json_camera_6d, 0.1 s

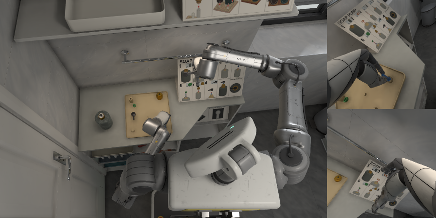R 165 -178 1209, 0 42 91, 0 -91 42, 104, tips 9 -10 133, 25 112 135, 7 113 135, -11 113 131. L 10 90 1418, 2 38 92, -50 81 -32, 1, tips 16 -37 134, 17 -60 136, 7 -47 80, -11 -43 71. Camera 1388, 0 -41 -91
{"right": {"position": [0.165, -0.178, 1.209], "rotation": [-1.000, 0.000, 0.004, 0.001, -0.909, 0.417], "gripper": 0.104, "thumb": [0.009, -0.010, 0.133], "index": [0.025, 0.112, 0.135], "middle": [0.007, 0.113, 0.135], "ring": [-0.011, 0.113, 0.131]}, "left": {"position": [0.010, 0.090, 1.418], "rotation": [0.867, 0.453, -0.206, -0.498, 0.805, -0.322], "gripper": 0.001, "thumb": [0.016, -0.037, 0.134], "index": [0.017, -0.060, 0.136], "middle": [0.007, -0.047, 0.080], "ring": [-0.011, -0.043, 0.071]}}

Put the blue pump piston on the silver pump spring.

{"right": {"position": [0.165, -0.178, 1.209], "rotation": [-1.000, 0.000, 0.003, 0.001, -0.909, 0.416], "gripper": 0.104, "thumb": [0.009, -0.010, 0.133], "index": [0.025, 0.112, 0.135], "middle": [0.007, 0.113, 0.135], "ring": [-0.011, 0.113, 0.131]}, "left": {"position": [0.009, 0.090, 1.417], "rotation": [0.865, 0.456, -0.208, -0.501, 0.804, -0.321], "gripper": 0.000, "thumb": [0.017, -0.047, 0.131], "index": [0.019, -0.050, 0.132], "middle": [0.007, -0.047, 0.076], "ring": [-0.011, -0.043, 0.068]}}
